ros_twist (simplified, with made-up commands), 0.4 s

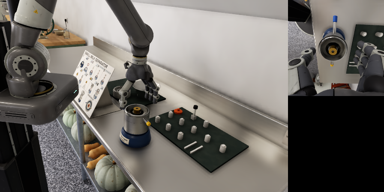R 411 182 197, 1 0 -100, 75 66 1, 129, tips 0 -77 176, 30 74 179, 0 75 178, -30 74 178. Base. Camera 489 -637 620, -6 90 -44, 99 9 6

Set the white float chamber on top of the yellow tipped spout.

twist: {linear: {x: 0.009, y: 0.227, z: -0.001}, angular: {x: 0.02, y: 0.00, z: 0.33}}
gripper: {position: 0.129}
thumb: {thumb_x: 0.000, thumb_y: 0.000, thumb_z: 0.000}
index: {index_x: 0.000, index_y: 0.000, index_z: 0.000}
middle: {middle_x: 0.000, middle_y: 0.000, middle_z: 0.000}
ring: {ring_x: 0.000, ring_y: 0.000, ring_z: 0.000}
cmd_vel: {linear: {x: 0.000, y: 0.000}, angular: {z: 0.000}}
